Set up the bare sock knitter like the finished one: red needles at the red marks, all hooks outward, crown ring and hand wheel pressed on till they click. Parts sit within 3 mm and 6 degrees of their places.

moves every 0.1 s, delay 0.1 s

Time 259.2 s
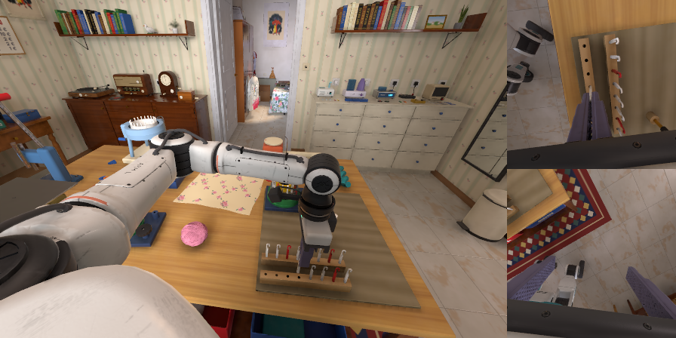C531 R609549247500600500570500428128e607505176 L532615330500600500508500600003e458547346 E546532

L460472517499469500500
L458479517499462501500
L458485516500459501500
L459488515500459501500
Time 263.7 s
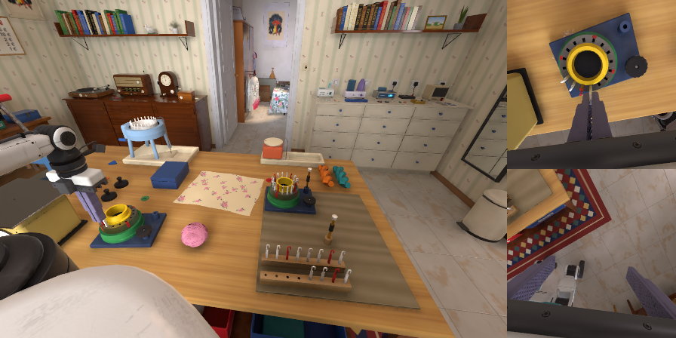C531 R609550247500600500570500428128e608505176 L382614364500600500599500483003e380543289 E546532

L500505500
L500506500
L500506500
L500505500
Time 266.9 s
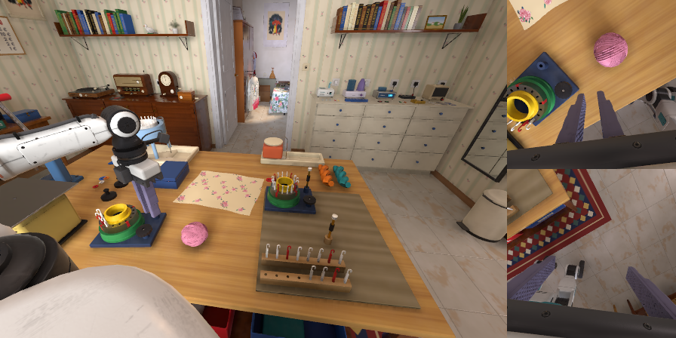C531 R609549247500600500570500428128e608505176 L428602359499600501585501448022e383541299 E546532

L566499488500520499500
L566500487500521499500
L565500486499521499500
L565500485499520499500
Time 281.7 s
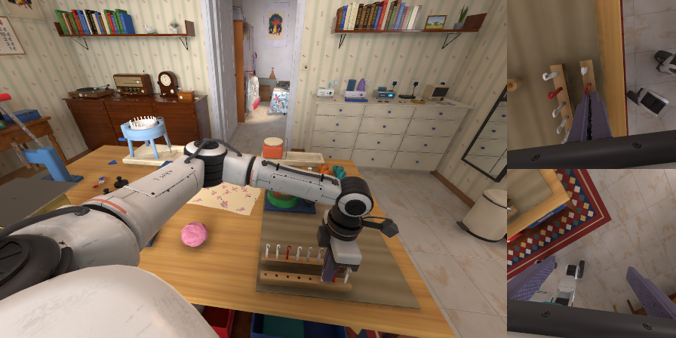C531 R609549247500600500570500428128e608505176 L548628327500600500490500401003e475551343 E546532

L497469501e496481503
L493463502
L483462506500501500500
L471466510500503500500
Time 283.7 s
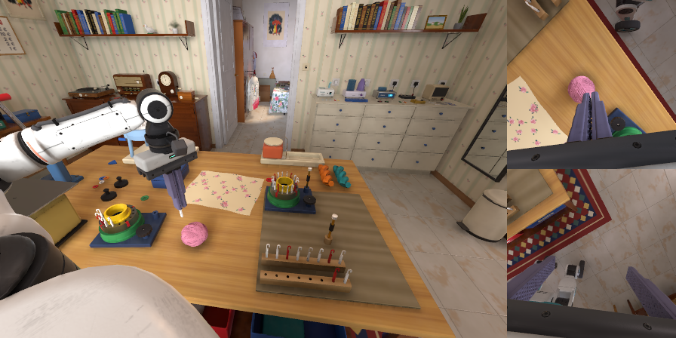C531 R609549247500600500570500428128e608506176 L448593356501600500436500423003e391542313 E546532

L439500512500511501500e484497471
L439500512500511501500e487493475
L439502513501510501500e490495478
L440505512501510501500e494500482
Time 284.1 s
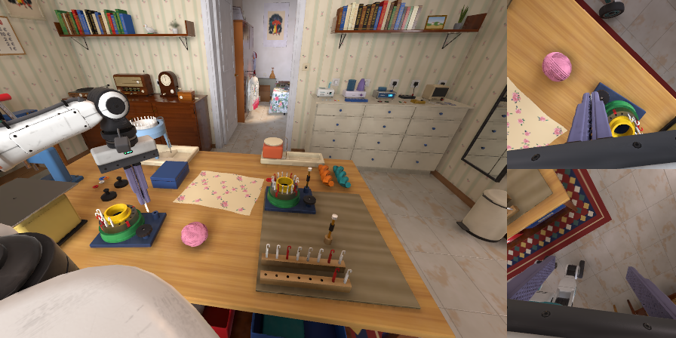C531 R609549247500600500570500428128e608506176 L420593362501600499425500434003e384541300 E546532

L442511510500508501500
L447518510500506501500
L461527507
L478532504501502501500
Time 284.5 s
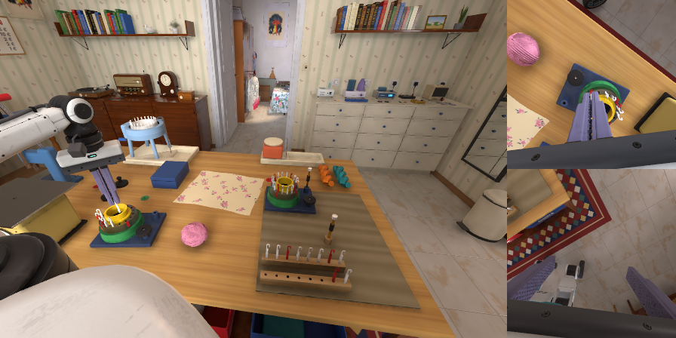C531 R609549247500600500570500428128e608506176 L396599366501600499419500442003e381541294 E546532

L492528502
L499520501501500500500
L501511501
hold
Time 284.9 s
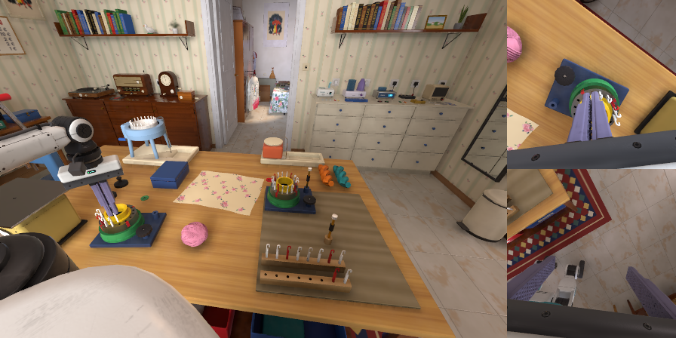C531 R609549247500600500570500428128e608506176 L392610366500600500418500443003e381542292 E546532

hold
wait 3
L500501499
L500502499
L500504499
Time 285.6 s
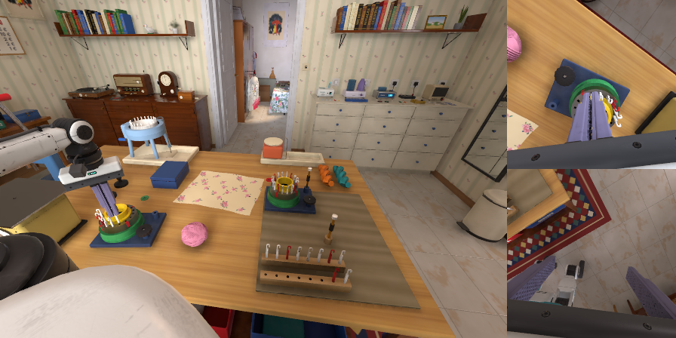C531 R609549247500600500570500428128e608506176 L392611366500600500418500443003e381542292 E546532

L500505500
L500506500
L500506501e500504499
L500506500e500505499
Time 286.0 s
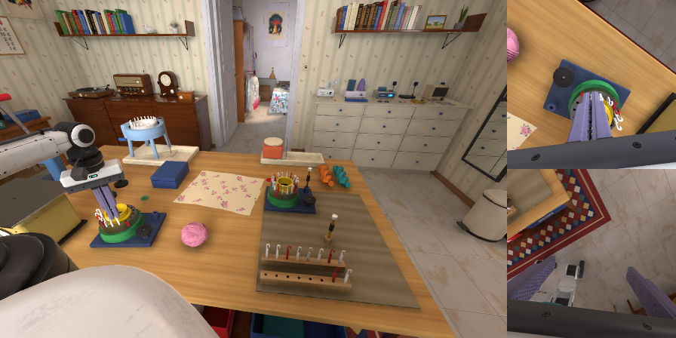C531 R609549247500600500570500428128e608505176 L392613366500600500418500443003e381542292 E546532

L500505500
L500505500
L500506500
L500506500
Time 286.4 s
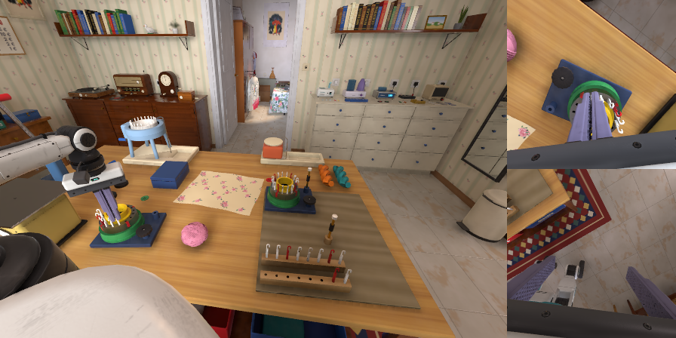C531 R609549247500600500570500428128e608506176 L392616366500600500418500443003e381544292 E546532

L500505500
L500505500
L500506500
L500506500
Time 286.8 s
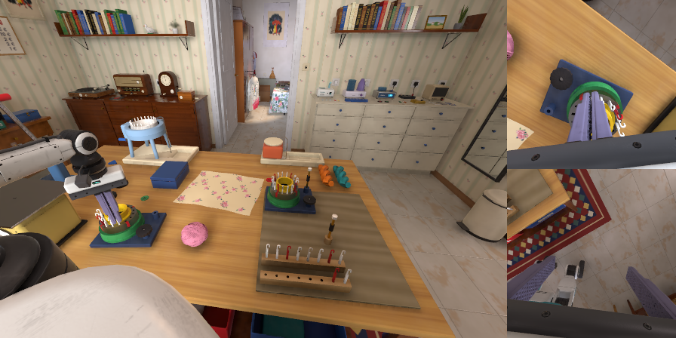C531 R609549247500600500570500428128e608506176 L392618366500600500418500443003e381544292 E546532

L500505500
L500505500
L500506500
L500506500
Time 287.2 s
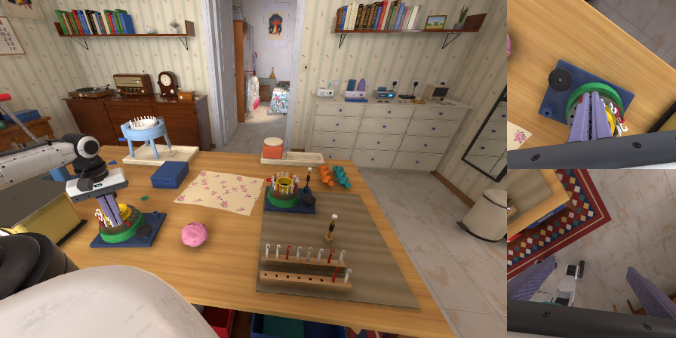C531 R609549247500600500570500428128e608506176 L392620366500600500418500443003e381544293 E546532

L500504500
hold
hold
hold
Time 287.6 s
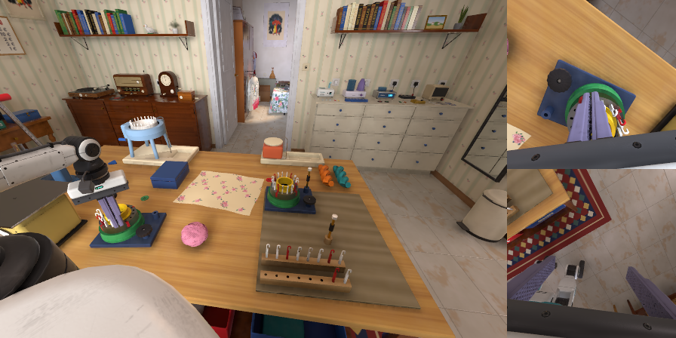C531 R609549247500600500570500428128e608506176 L392622366500600500418500443003e381544293 E546532

L500500500
L500500500500500500510
L500500500500500500505
L500497500
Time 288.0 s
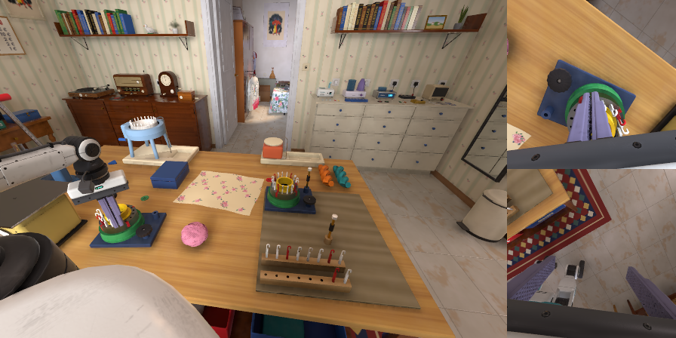C531 R609549247500600500570500428128e608506176 L392622366500600500418500443003e381544293 E546532

L500490500
L500483500
L500476500
L505473500
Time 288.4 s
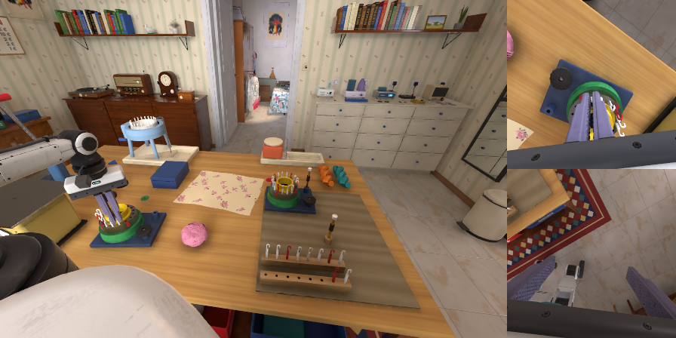C531 R609549247500600500570500428128e608506176 L392616366500600500418500443006e381543292 E546532

L515475498e500499500
L528480496500499500516e501502503
L543485493500497500500
L554488491499494500500
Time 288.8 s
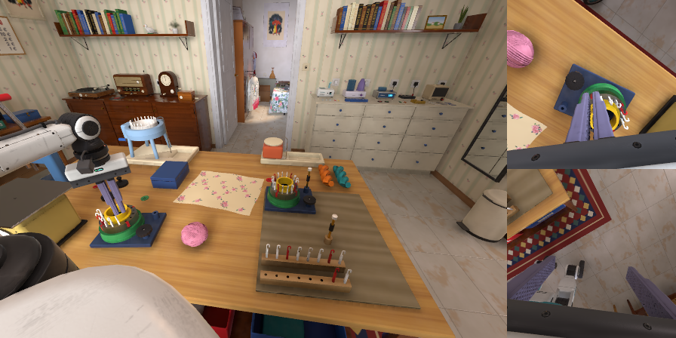C531 R609549247500600500570500428128e608506176 L401606365500600501419500442006e381543292 E546532

L560491490499491500500
L562494489500490499500
L562496488500490499500e510501523
L562497488499489499500e514503529
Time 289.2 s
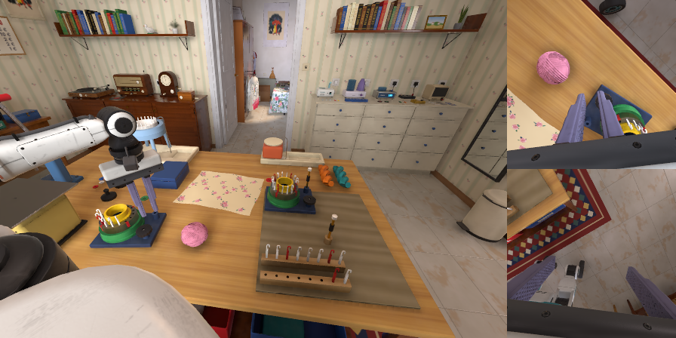C531 R609549247500600500570500428128e608506176 L428603360500600501427500432022e383541298 E546532

L563498488499488499500
L563498487500489499500
L562499486500489500500
L562499486500489499500
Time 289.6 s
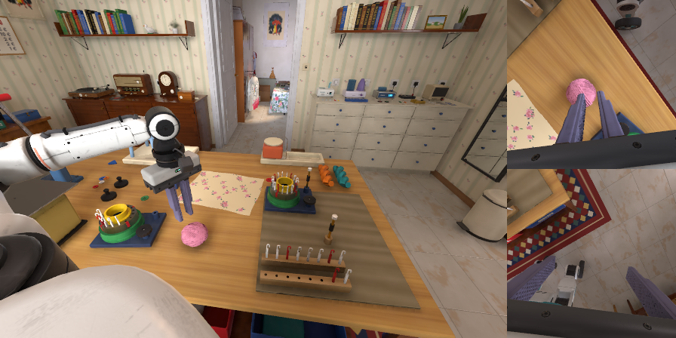C531 R609549247500600500570500428128e608506176 L455602355500600500439500421022e391541313 E546532

L562500486500489499500
L561500485500488499500
L561500485499488499500
L561501484499489499500
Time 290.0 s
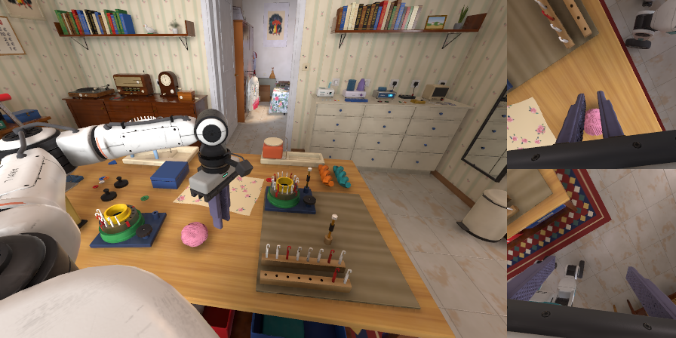C531 R609549247500600500570500428128e608506176 L483601348500600500454500411022e407540330 E546532

Re500500501 L561502484500489499500e555497528
L562502484500489499500e557495523
L561503483500489499500
L561505482500489499500
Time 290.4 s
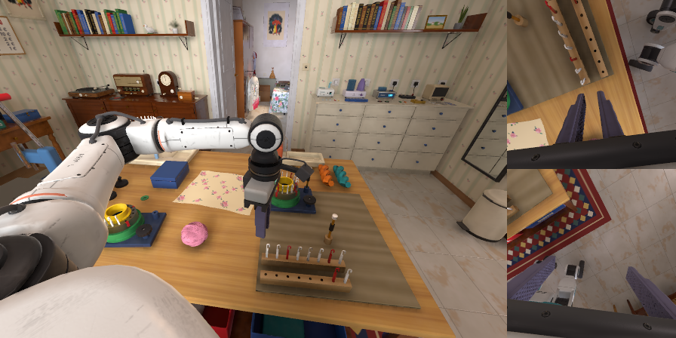C531 R609549247500600500570500428128e608505176 L510602341500600500469500405022e432539343 E546532

L561506482500489499500
L560509482500490499500
L559512482500491499500
L555516483500493499500
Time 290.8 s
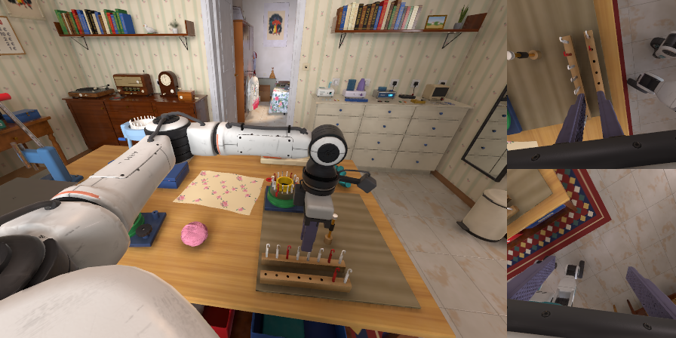C531 R609549247500600500570500428128e608505176 L536605333500600500485500401022e459540346 E546532

L546521485e545507490
L534523489501499499500
L520521494501499499500
L508516498
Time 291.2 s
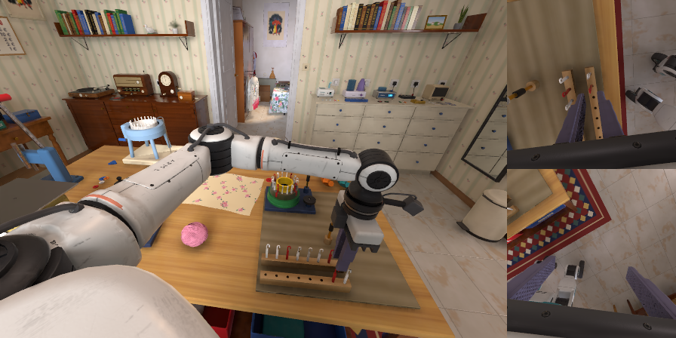C531 R609549247500600500570500428128e608506176 L554615327499600500490500401022e480543342 E546532

L503508500
hold
hold
L500510500
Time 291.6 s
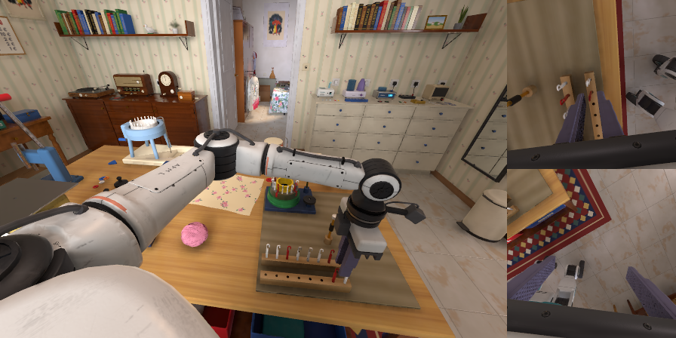C531 R609549247500600500570500428128e608506176 L556618327500600500490500400022e482546341 E546532

L500522500
L500526500
L500522500
L500513500
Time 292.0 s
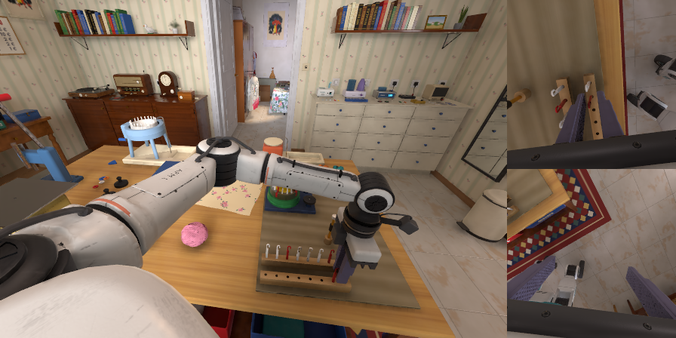C531 R609549247500600500570500428128e608506176 L556626327500600500490500400022e483549341 E546532

hold
hold
L500500500500500500478
hold
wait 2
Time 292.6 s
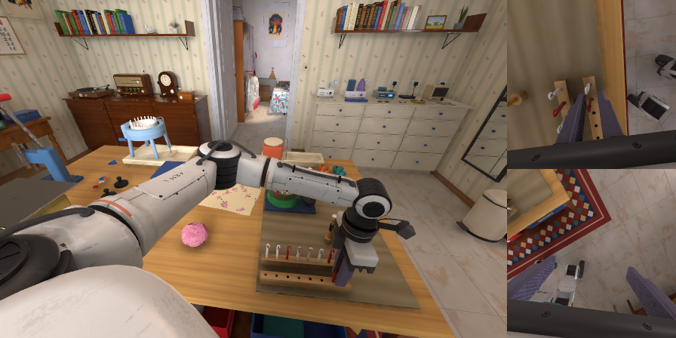C531 R609549247500600500570500428128e608506176 L556629327500600500490500400022e483551341 E546532

hold
hold
hold
hold
L500490500
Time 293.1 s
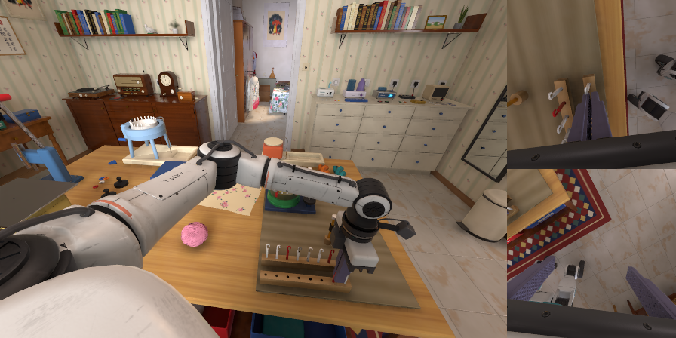C531 R609549247500600500570500428128e608506176 L556629327500600500490500400003e483551341 E546532

L499479500
L497469501e497483503
L492463503e491478505
L480462506499501500500
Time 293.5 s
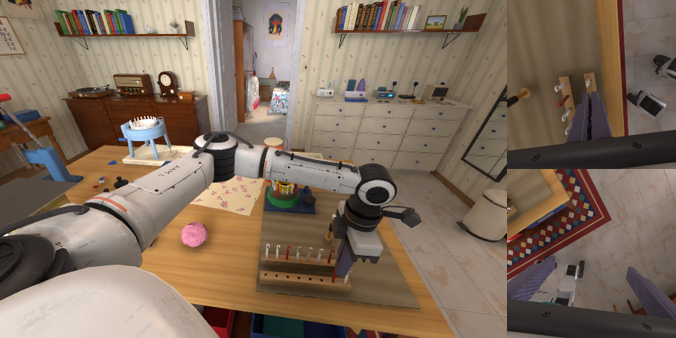C531 R609549247500600500570500428128e608506176 L555618327500600500490500400003e482547341 E546532

L468465510499502500500
L455470514500503501500
L446476516500504501500
L442481517500505501500
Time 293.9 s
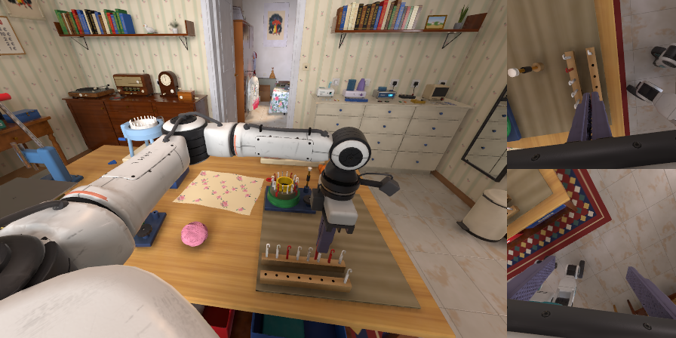C531 R609549248500600500570500428128e608505176 L539603332501600500487501401003e468539345 E546532

L441485518500506501500
L440488518499506501500e440497494
L439491518499506501500e440496488
Re499498499 L439492517500506501500
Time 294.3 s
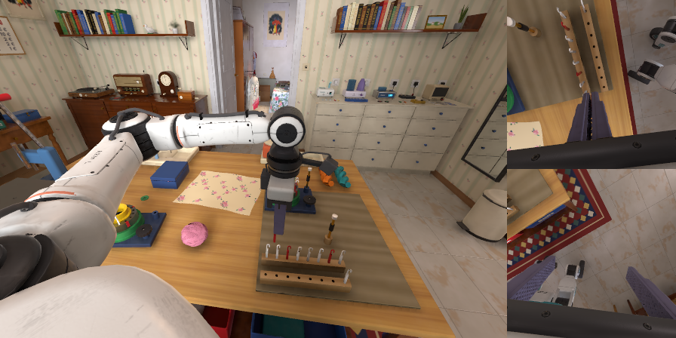C531 R609549247500600500570500428128e608506176 L513597340501600500478500402003e441538345 E546532

L439494517500506501500
L439494518500506501500
L438496517500505502500
L439497517500505501500
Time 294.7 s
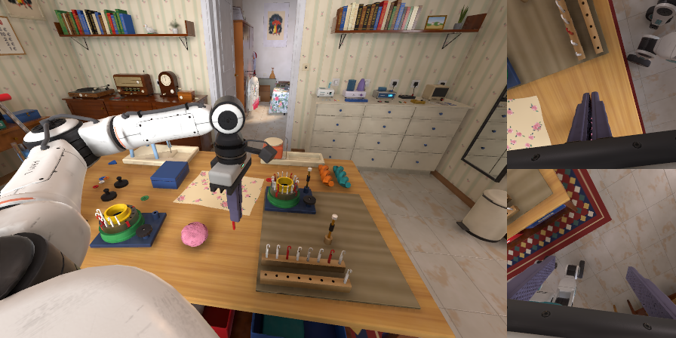C531 R609549248500600500570500428128e608505176 L486594347501600500469500405003e415538336 E546532

L439497517500506501500
L438498517500506501500
L438499517500506501500
L439499517501506501500
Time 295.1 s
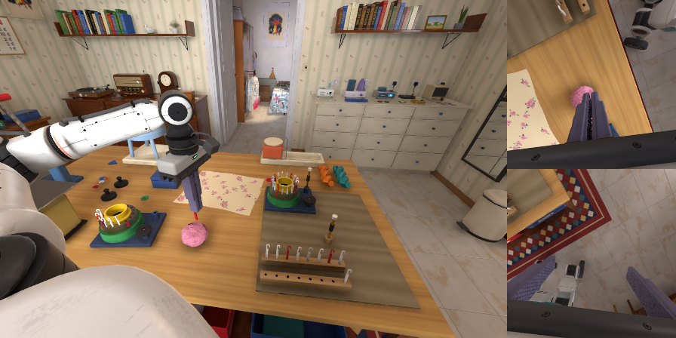C531 R609549247500600500570500428128e608505176 L459593354501600499461500408003e396541320 E546532

L439499516501506501500e480506469
L439499516500505501500e483507472
L439501516500505501500e486499475
L439502516500506501500e488492478
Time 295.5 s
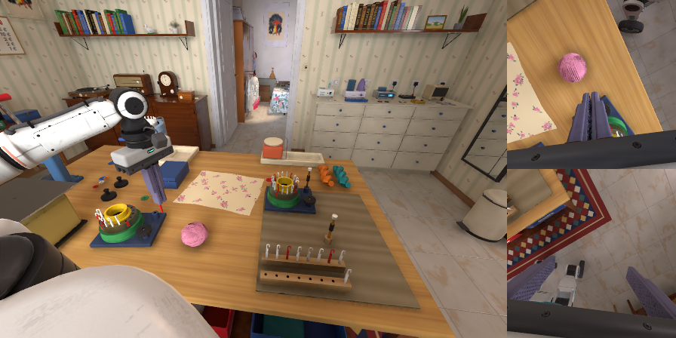C531 R609549247500600500570500428128e608505176 L435593361501600500455500411003e387543306 E546532

L439504516501506501500e492494482
L441511515501505501500e495499487
L446518514e498501493
L461527511500502501500e499503495
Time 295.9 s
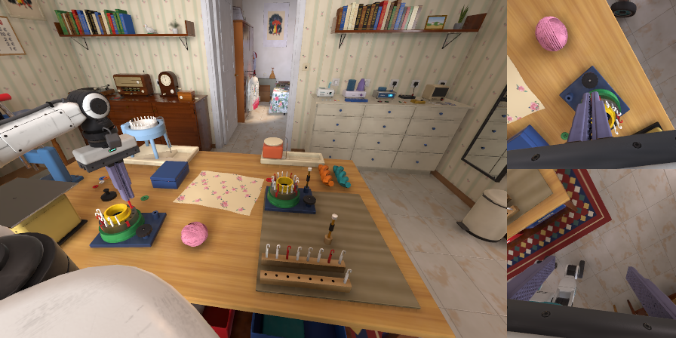C531 R609549247500600500570500428128e608505176 L405596368501600499447500415003e383541298 E546532

L477532507
L490529503
L498521501
L501511500501500500500
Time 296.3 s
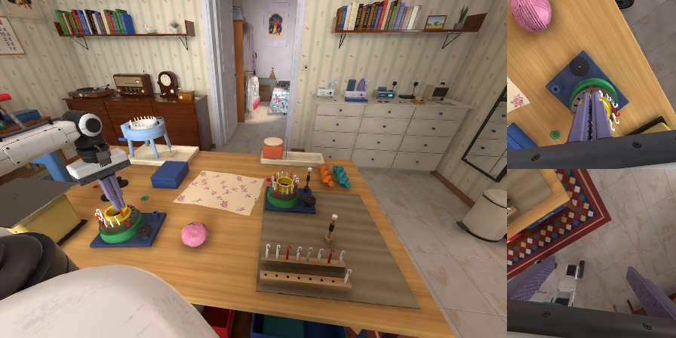C531 R609549247500600500570500428128e608505176 L396609370500600499446499416003e382542297 E546532

hold
hold
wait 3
L501500501
hold
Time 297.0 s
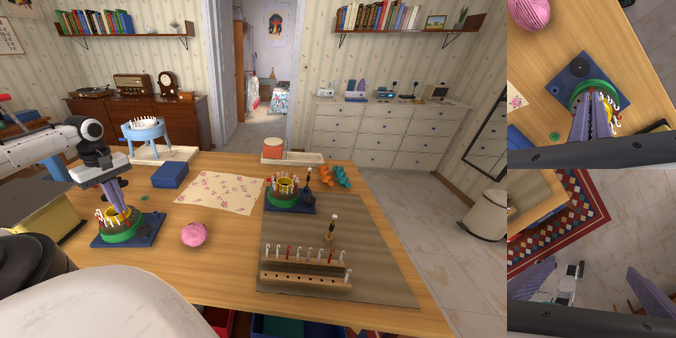C531 R609549247500600500570500428128e608505176 L396610370500600500446500416003e382542296 E546532

hold
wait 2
L500502499
L500504499
L500505499
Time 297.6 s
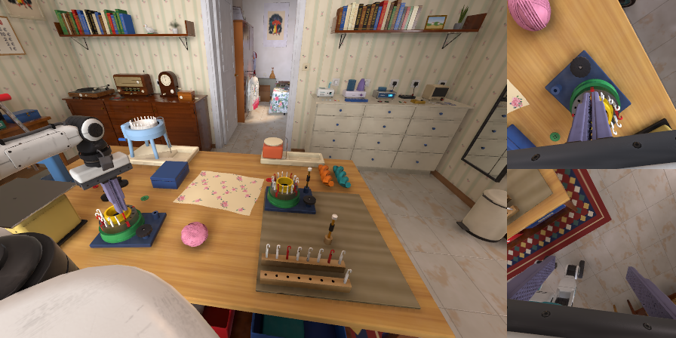C531 R609549247500600500570500428128e608505176 L396611370500600500446500416003e382542297 E546532

L500505500
L500506500
L500506500
L500505500
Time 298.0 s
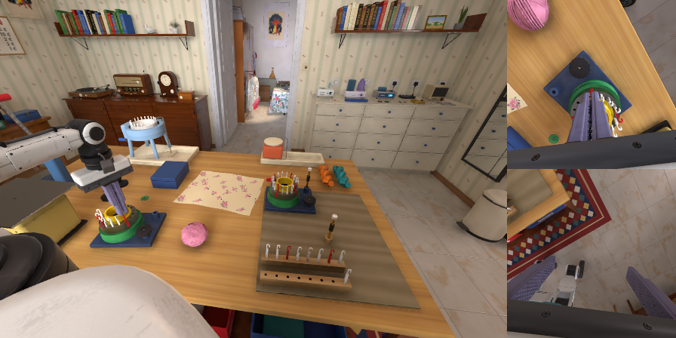C531 R609549247500600500570500428128e608505176 L396613370500600500446500416003e382543297 E546532

L500505500
L500506500
L500506500
L500505500
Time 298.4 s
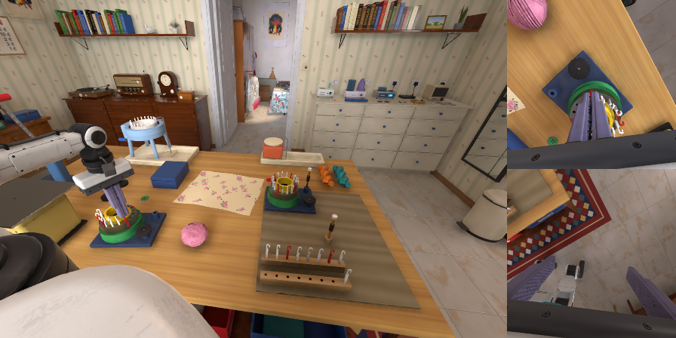C531 R609549247500600500570500428128e608505176 L396616370500600500446500416003e382543297 E546532

L500505500
L500506500
L500506500
L500506500
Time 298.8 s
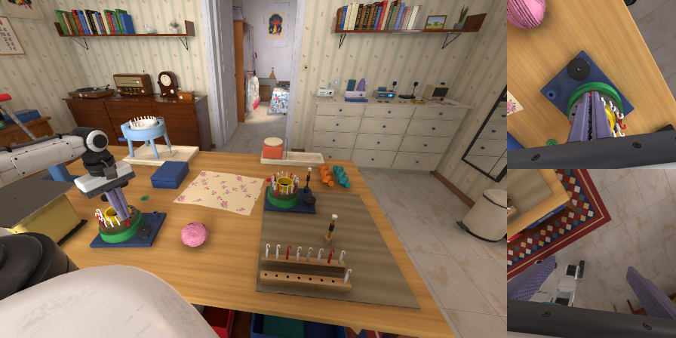C531 R609549247500600500570500428128e608505176 L396618370500600500446500416003e382543297 E546532

L500505500
L500505500
L500506500
L500505500
